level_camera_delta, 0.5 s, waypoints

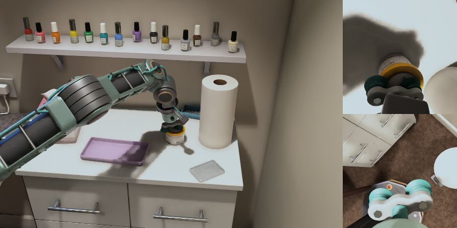R -77 575 309, 5 88 47, 82 23 -52, 40. L 12 654 968, 15 95 28, 93 -23 29, 0. Camera 701, 1 52 85, 100 -1 0

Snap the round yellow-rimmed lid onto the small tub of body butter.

R502501503500500500500 L501511501500500501500
